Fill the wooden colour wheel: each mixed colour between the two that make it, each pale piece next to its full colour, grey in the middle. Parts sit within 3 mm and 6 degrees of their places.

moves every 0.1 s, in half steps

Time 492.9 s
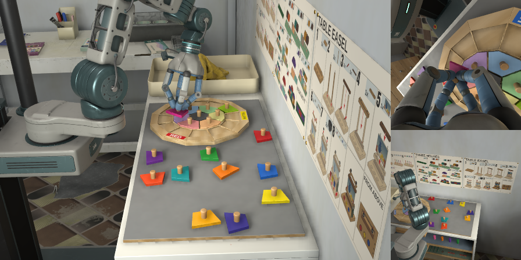C528 R484647567474592471596527500009t500486657i513500656m500514656r486500657e456550544

R456532474499550502500
R474534486500530502500
R488526495500512502500
R497514497
Rt500511494i484499491m500484491r518499490
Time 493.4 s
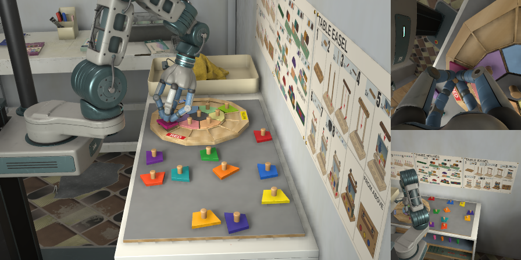C528 R477654564467592477593528477009t500486657i513500656m500514656r486500657e456550541

Rt500509496i487499493m500487493r515499492
R500500500r515499492
Ri487499493r515499492
R502506500501502504500i487499493r515499492
R504512499501504506500
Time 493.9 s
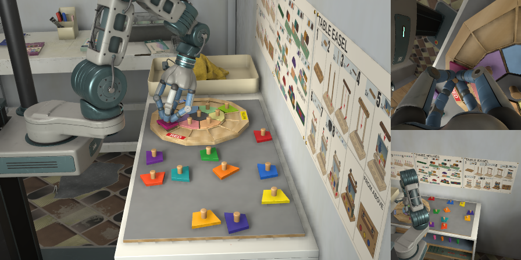C528 R478655564466591478593529477009t500486657i514500657m500514656r486500657e457550541

R507512502
R507506504502502500500
R503502503505500495500
R500504498506500490500
R497504497506500490500
